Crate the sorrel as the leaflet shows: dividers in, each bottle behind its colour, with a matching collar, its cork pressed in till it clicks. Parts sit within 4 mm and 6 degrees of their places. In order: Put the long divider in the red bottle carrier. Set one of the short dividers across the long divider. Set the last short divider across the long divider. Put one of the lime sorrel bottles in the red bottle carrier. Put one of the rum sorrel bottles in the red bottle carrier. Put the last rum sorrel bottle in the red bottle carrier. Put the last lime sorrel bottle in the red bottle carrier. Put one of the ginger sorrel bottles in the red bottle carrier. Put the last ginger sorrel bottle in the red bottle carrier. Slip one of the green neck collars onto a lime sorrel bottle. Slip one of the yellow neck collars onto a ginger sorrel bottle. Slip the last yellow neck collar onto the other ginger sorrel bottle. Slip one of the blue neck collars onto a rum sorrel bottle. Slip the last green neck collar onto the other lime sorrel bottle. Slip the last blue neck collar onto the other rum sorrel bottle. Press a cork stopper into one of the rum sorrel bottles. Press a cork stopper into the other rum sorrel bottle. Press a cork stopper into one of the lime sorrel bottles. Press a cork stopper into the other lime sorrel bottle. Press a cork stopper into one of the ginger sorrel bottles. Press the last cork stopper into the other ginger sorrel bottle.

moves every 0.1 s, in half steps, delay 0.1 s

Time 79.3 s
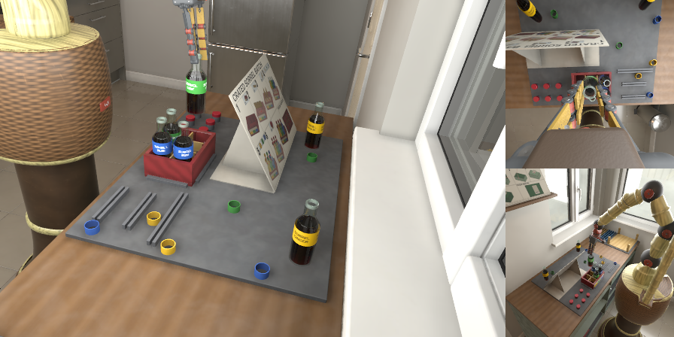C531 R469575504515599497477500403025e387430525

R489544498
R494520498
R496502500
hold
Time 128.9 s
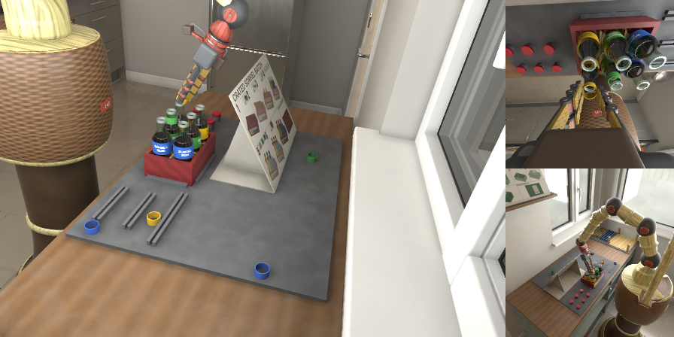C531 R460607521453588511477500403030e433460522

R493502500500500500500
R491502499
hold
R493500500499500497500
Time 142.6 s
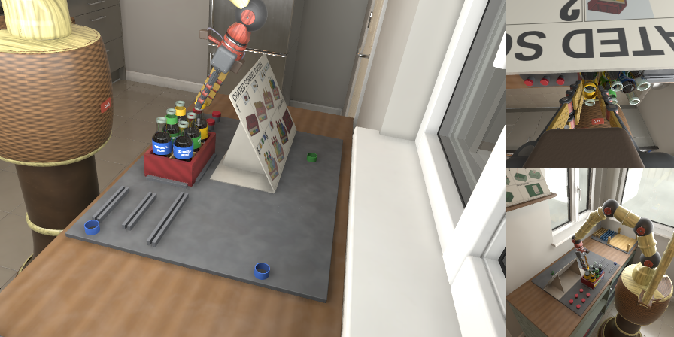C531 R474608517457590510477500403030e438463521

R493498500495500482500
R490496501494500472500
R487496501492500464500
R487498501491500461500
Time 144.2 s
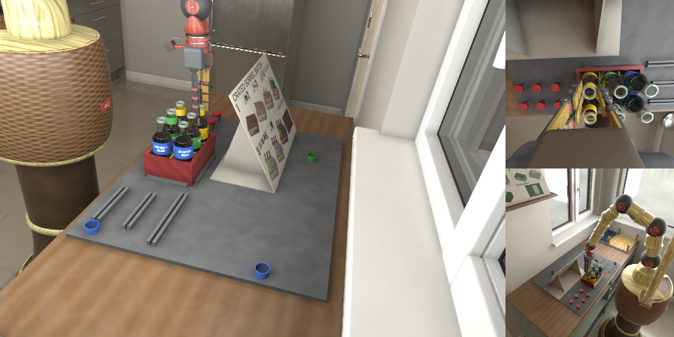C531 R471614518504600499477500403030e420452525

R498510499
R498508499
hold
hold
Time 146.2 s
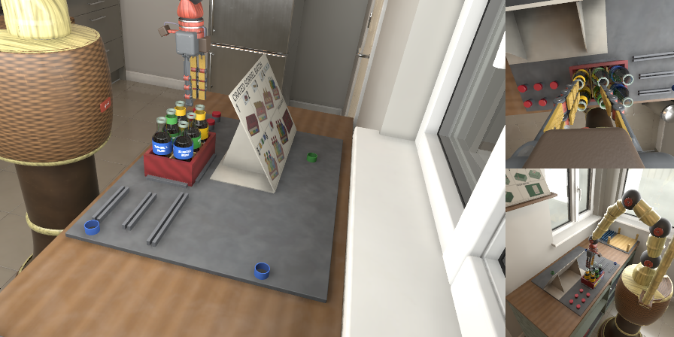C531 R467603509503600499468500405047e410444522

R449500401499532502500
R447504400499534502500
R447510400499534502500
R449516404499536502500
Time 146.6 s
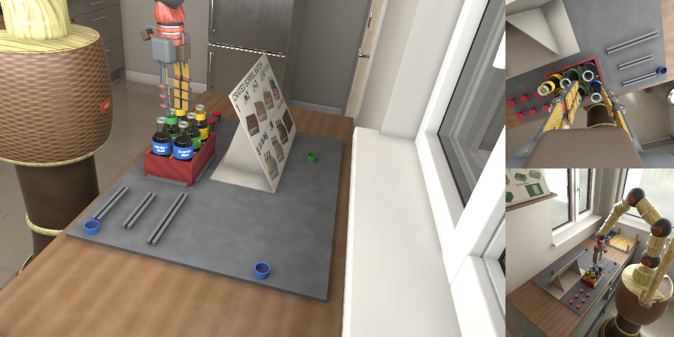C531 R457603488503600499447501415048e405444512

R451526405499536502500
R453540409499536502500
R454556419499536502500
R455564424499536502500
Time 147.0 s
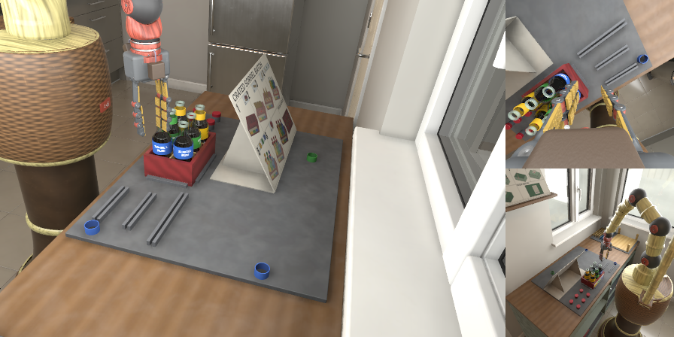C531 R446609468502600500427501432048e404448499

R453564425499536502500
R452560422499534502500
R449556423499534502500
R449554420497532501500
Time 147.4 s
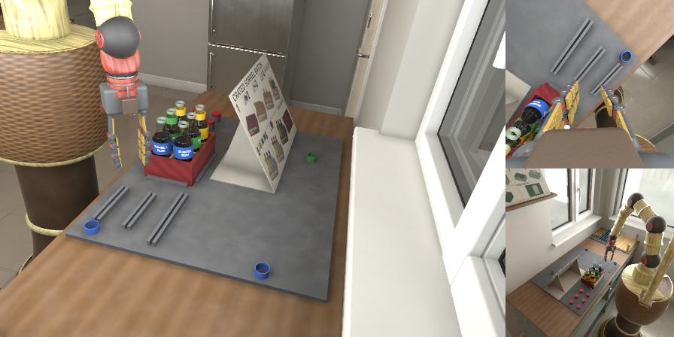C531 R436624449501600501410501456048e405461480

R449552420497530501500
R451552424497528501500
R453552428499526502500
R462548440499522502500
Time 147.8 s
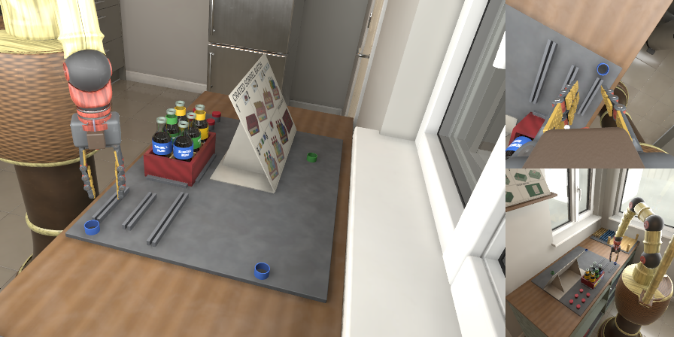C531 R427634435501600501403501475048e402469469

R474538462497514501500
R487524483497506501500
R495510497497502501500
hold
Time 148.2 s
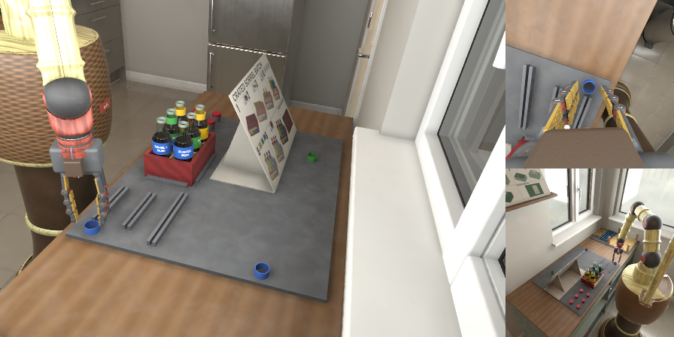C531 R421643425500600502401500486048e400477461

hold
hold
hold
hold
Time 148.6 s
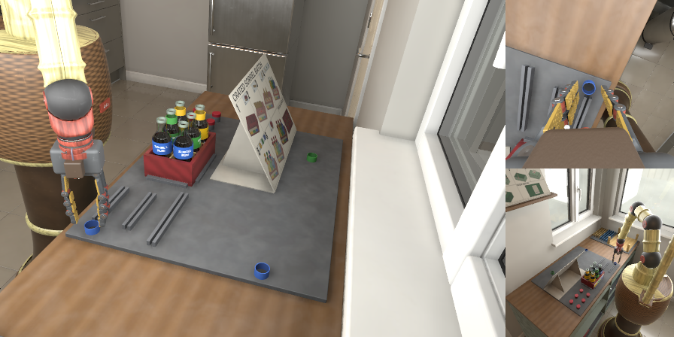C531 R421644425500600501401500486048e400478461

R500496504
R501496506
hold
hold
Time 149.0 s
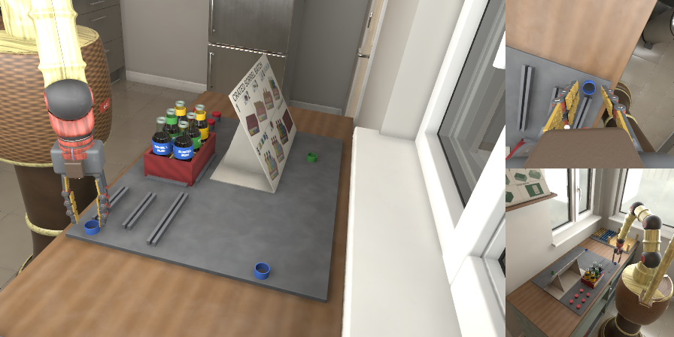C531 R421644426500600501401500486048e401478461

hold
R498506503
R501514506
R500520507
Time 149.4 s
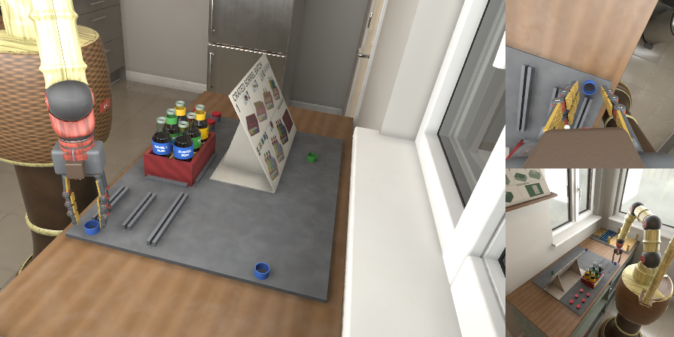C531 R421645426500600501401500486048e401478461

R500522504500500500477
R498518503
R499510502
hold
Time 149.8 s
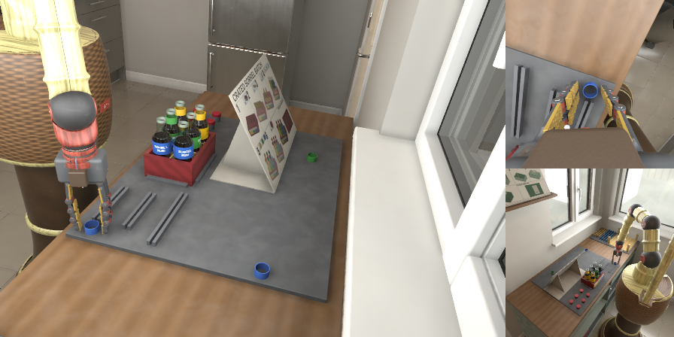C531 R422650426500600501401500486048e402483459

hold
R498496503
hold
hold
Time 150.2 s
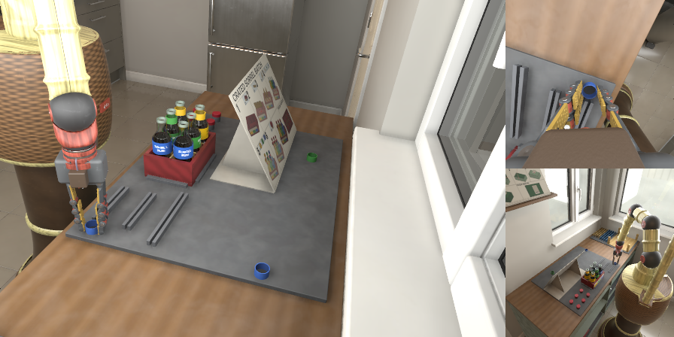C531 R422650426500600501401500486030e402483459

hold
R500482504500498500495
R504462512503494499500
R516446531506484502500
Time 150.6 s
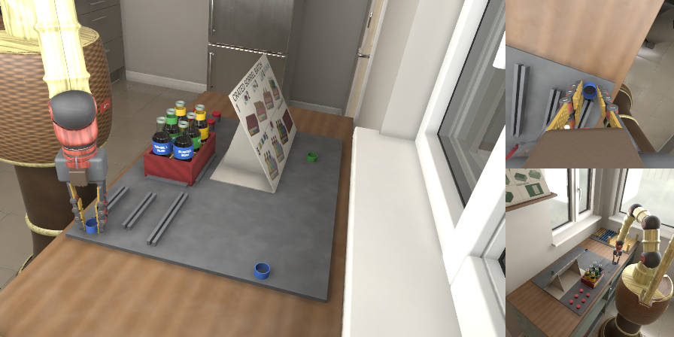C531 R422648427500600501401500485030e402482459

R526438552511476502500
R534436562512470503500
R535438565514466504500
R534440566516464505500
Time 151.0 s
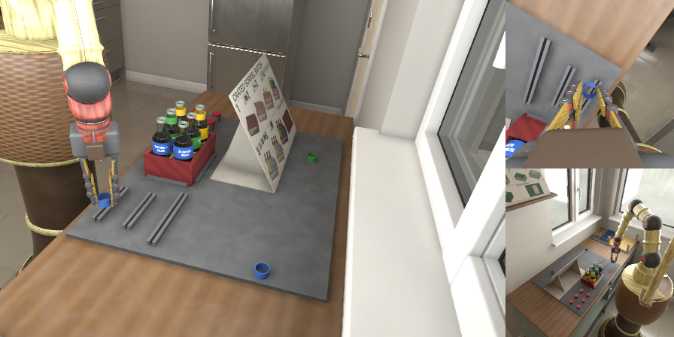C531 R428636437497600507406500467030e404472467

R532442565516464508500
R531444563516464508500
R530446561514464509500
R530446561514464509500
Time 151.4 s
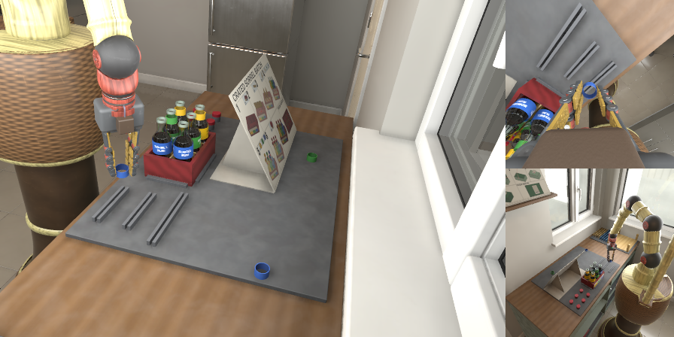C531 R435624450489598516418500443030e408464476

R530446561512464510500
R527448562512466510500
R527446562511466512500
R528448565511464512500
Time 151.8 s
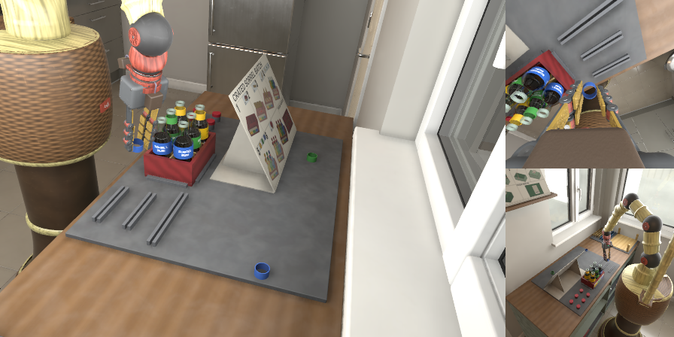C531 R441613463477595519435500424030e413459485

R531448567510464514500
R532452572509464513500
R535458576508466514500
R535474579506468513500
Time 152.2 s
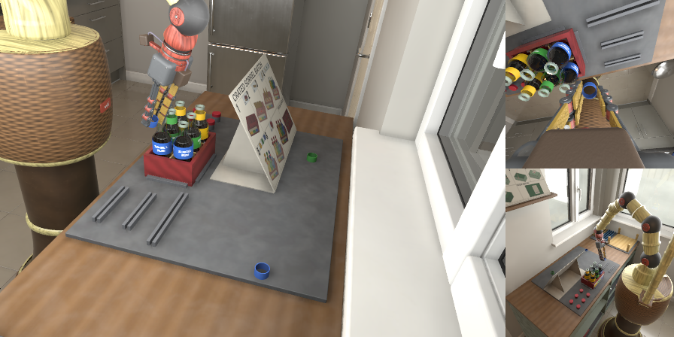C531 R448603477463592517458500409030e419455496

R533492575507472511500
R523512553505480508500
R510524525502488504500
R500518507
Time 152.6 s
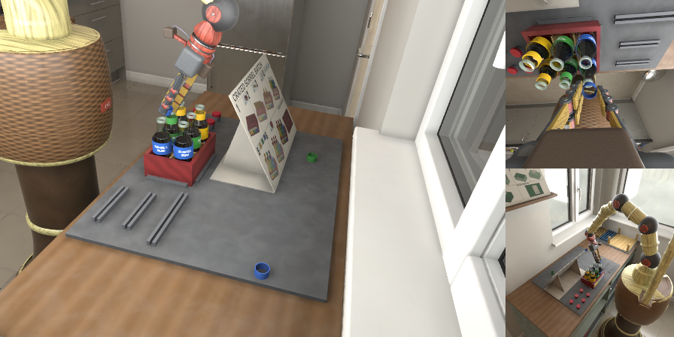C531 R455603490453588512476500403030e427457505

hold
R497496498500500500500
hold
hold
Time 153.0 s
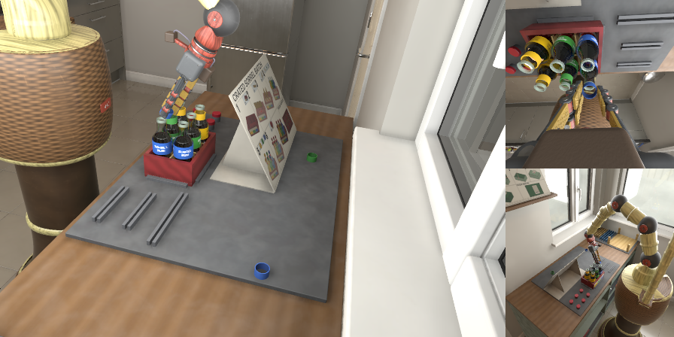C531 R455604490453588512477500403030e429459505

hold
hold
R497498501
hold
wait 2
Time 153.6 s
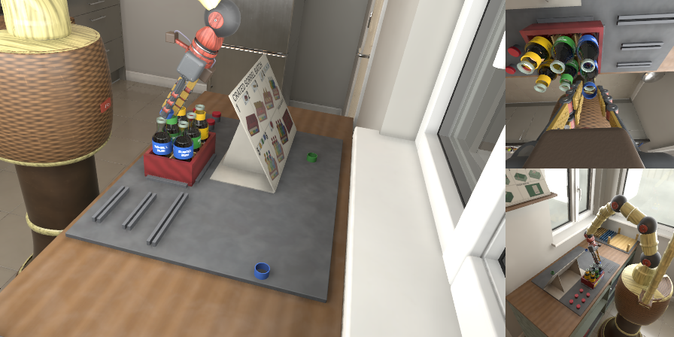C531 R455605490453587511477500403030e429459505

R497498501
R494502501
R489504502
R489506502
R492506502500500500500
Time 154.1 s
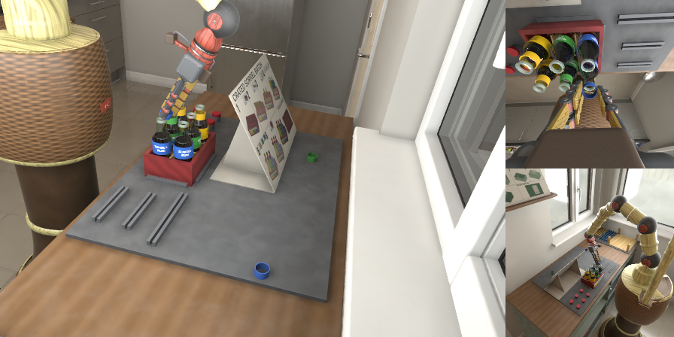C531 R454606490453587511477500403030e429460505

R494506501
R494504501
R492502502
R489500502
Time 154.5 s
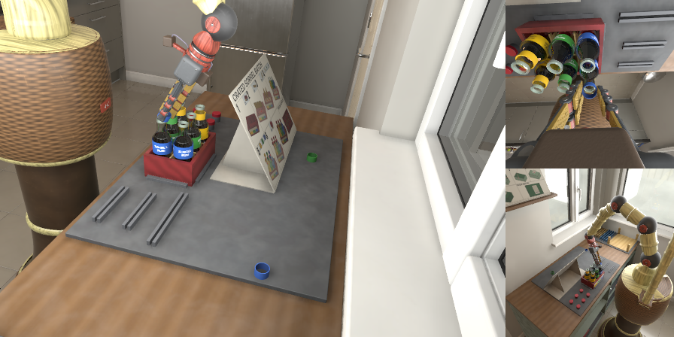C531 R453607491453587512477500403030e429460505

R492500502
R494502501
R494502501497500493500
R494500501496500483500
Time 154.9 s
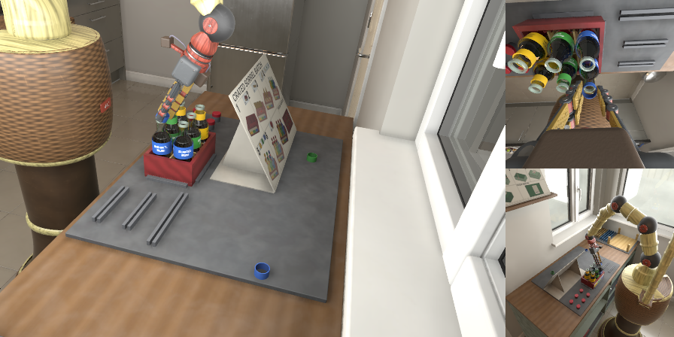C531 R452608491453588511477500403030e428460505

R489496502494500472500
R488496504493500467500
R488496504492500464500
R491498504491500466500
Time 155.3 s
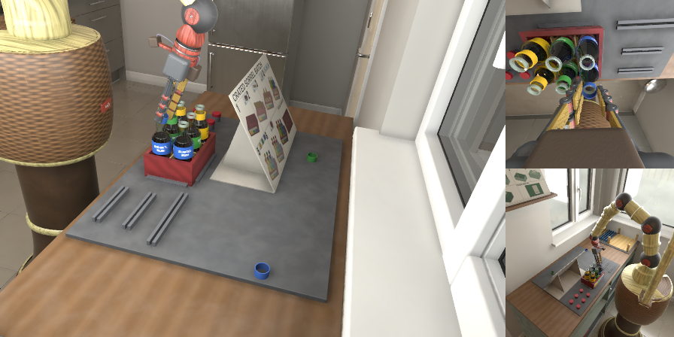C531 R450609491469595508477500403030e420453507

R492500502491500469500
R494504501494500472500
R496506500496500481500
R497508501497500486500
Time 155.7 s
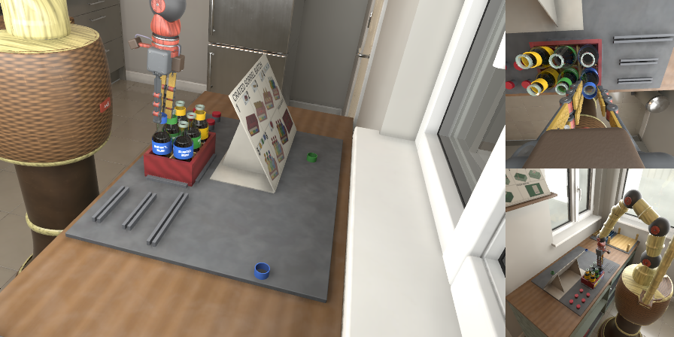C531 R449609492493600502477500403030e410447510

R497508501
R497508501
R498508499
R497510501
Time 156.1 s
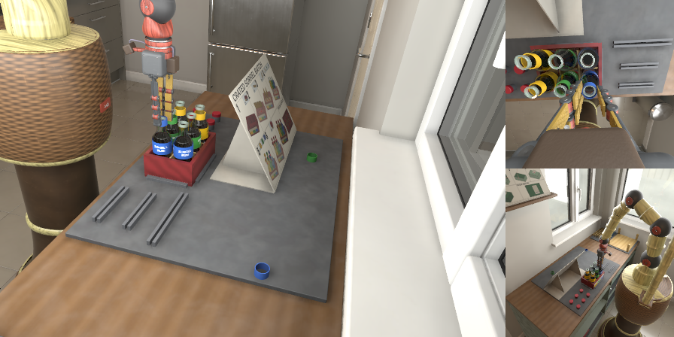C531 R449612492499600500477500403030e408448510

R497508501
R497508501
R497508501
R498510499
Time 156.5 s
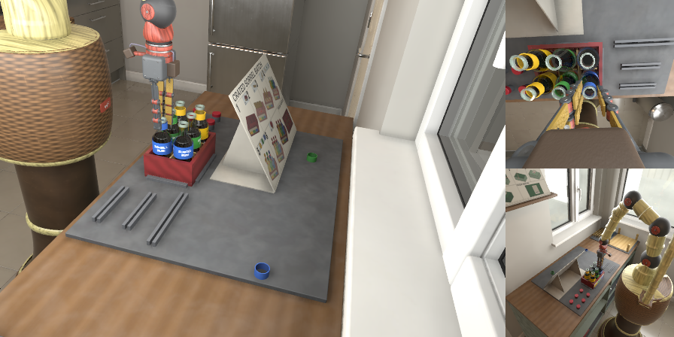C531 R449614492498600500477500403030e410449510

R500508500
hold
R497498501
hold
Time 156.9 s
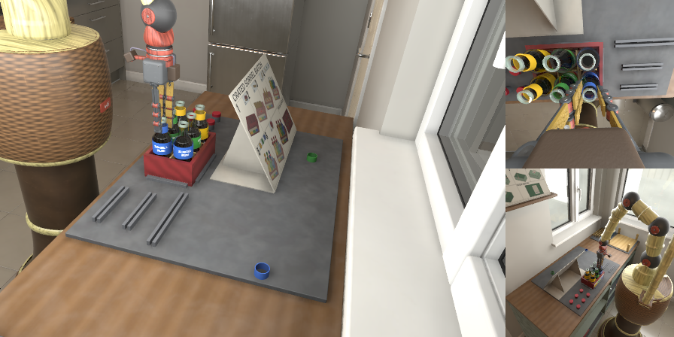C531 R449616492498600500477500403030e412451509

R497498501
R497498501500500500515
hold
hold
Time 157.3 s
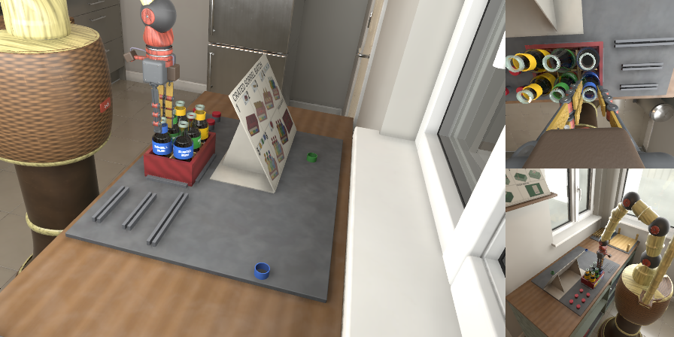C531 R449616492499600500477500403030e412451509

hold
hold
hold
R500492500
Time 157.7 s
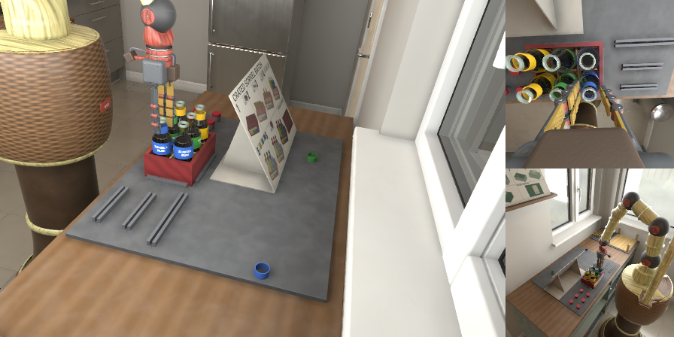C531 R449616492498600500477500403045e412451509

R500472500
R500450500500500500503
R503442502
R516442505
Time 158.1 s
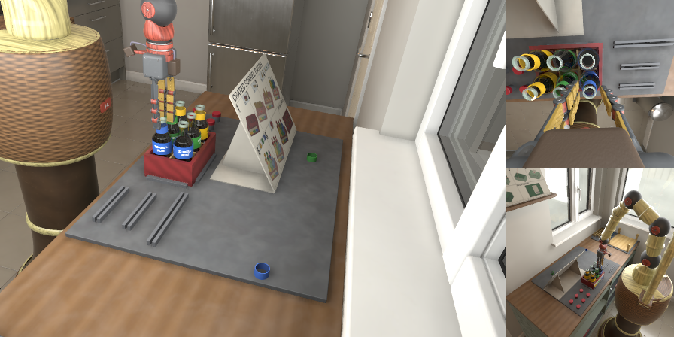C531 R449610492498600500477500403045e406446512

R543440511500498500500
R570436513501498498500
R586436517501498498500
R591436520499498497500
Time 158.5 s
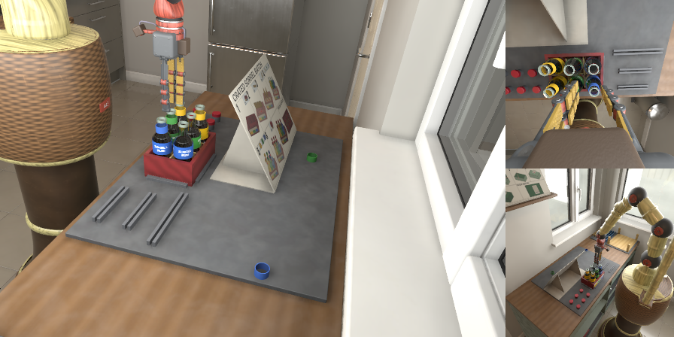C531 R458599494499600500478500403048e405442515

R595438522499498497500
R595438522
R596444520502498497500
R600452521500498496500
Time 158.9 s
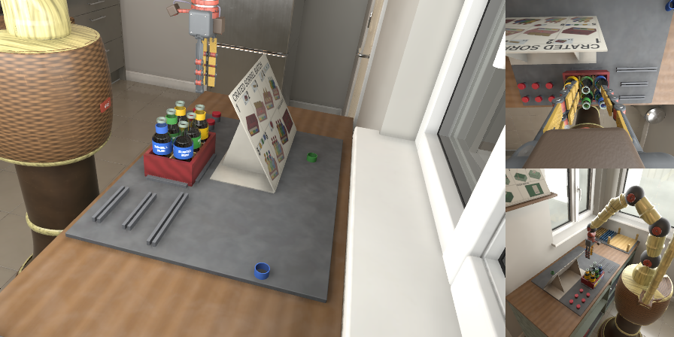C531 R479586498500600499479499402048e408440519

R604470523500498496500
R605490524500498496500
R600522525500496496500
R593548526
